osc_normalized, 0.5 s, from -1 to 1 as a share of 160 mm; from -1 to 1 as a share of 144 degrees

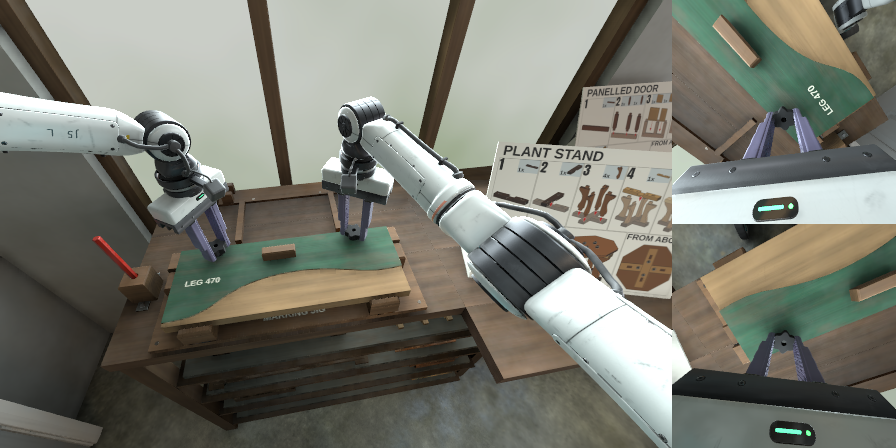R 576 10 87, 0 0 -100, 29 96 0, 35. L 498 300 87, 0 0 -100, -95 30 0, 35. Base. Head 6 46. Camera 151 8 547, 69 7 -72, 10 -100 0

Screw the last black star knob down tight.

[0.000, 0.000, 0.000, 0.000, 0.000, 0.000, 0.62, 0.005, -0.001, 0.005, -0.001, 0.002, -0.435, 0.61, 0.000, 0.000, 0.000, 0.000, 0.000]
